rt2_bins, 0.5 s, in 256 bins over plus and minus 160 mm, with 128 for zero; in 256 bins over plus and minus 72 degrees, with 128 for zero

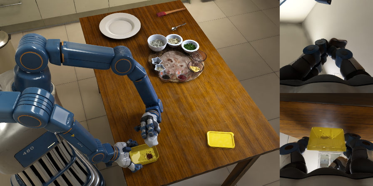R 465 272 785, 34 63 -69, -88 47 0, 70, tips 0 -46 116, 15 46 118, -15 47 118. L 478 341 905, 53 -75 39, 64 6 -76, 0, tips 0 8 116, 15 -5 118, -15 -6 119. Camera 814 -62 1851, -43 44 -79, 71 70 1

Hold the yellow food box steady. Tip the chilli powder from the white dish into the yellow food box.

0 128 128 128 128 128 128 132 128 128 128 128 128 128 128 128 128 123 157 119 178 142 125 255 128 128 128 128 128 128 128 128 128
